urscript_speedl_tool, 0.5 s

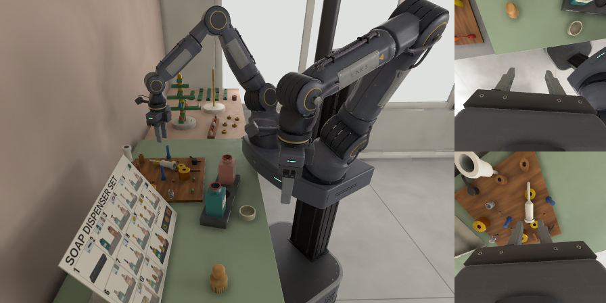R -264 515 1000, 1 100 0, 32 -1 95, 30. L 135 390 504, 0 100 0, 21 0 98, 65. Base. Camera 672, 0 50 86, 100 0 0

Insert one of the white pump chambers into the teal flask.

speedl(in_tool([-0.010, -0.007, 0.134, 0.00, 0.00, 0.11]), a=5) # right
rq_move(162) # right
speedl(in_tool([0.000, 0.000, 0.000, 0.00, 0.00, 0.00]), a=5) # left
rq_move(105) # left
set_base([0.000, 0.000, 0.000])
